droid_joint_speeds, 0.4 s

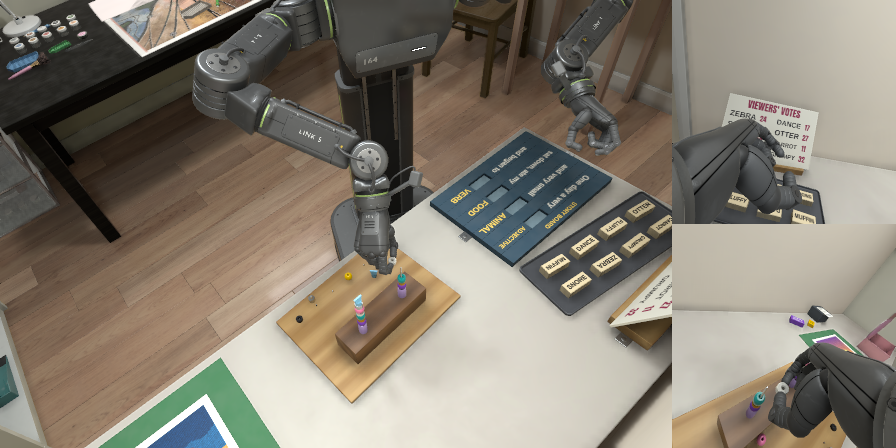R joints 104 39 -120 102 52 -60 116, 601 -164 168, 14 23 -96, 86 -52 0, 5, tips 15 26 90, 15 50 92, 6 37 55, -8 35 49, -18 34 45. L joints 62 79 -78 134 9 -54 146, 521 251 236, 62 -55 -56, -71 -70 -9, 12, tips 14 -22 90, 14 -57 92, 5 -36 62, -8 -34 56, -18 -33 50. Torso joints 718. Base. Camera 1081 -286 906, -64 5 -77, 23 97 -13

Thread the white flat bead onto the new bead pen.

[-0.02, -0.04, 0.01, -0.04, 0.01, 0.00, 0.00, 0.99, 0.000, 0.000, 0.000, 0.000, 0.000, 0.000, 0.000, 0.000, 0.000, 0.000, 0.000, 0.000, 0.000, 0.000, 0.000, 0.00, 0.00, 0.00, 0.00, 0.00, 0.00, 0.00, 0.85, 0.000, 0.000, 0.000, 0.000, 0.000, 0.000, 0.000, 0.000, 0.000, 0.000, 0.000, 0.000, 0.000, 0.000, 0.000, 0.000, 0.000, 0.000, 0.000]
